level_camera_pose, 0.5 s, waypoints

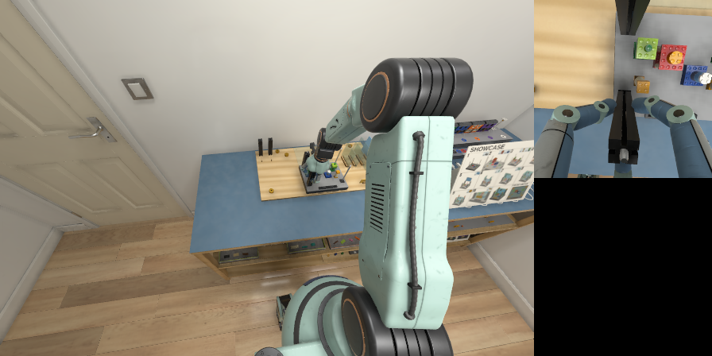R 208 660 507, -4 99 12, 94 8 -34, 21, tips 0 -17 146, 17 11 146, -15 9 146. Base. Head -7 53. Camera 764, 0 80 60, 100 0 0
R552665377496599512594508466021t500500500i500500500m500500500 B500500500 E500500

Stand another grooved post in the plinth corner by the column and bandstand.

R552666377496599512594508467006t500513494i482489490m516491491
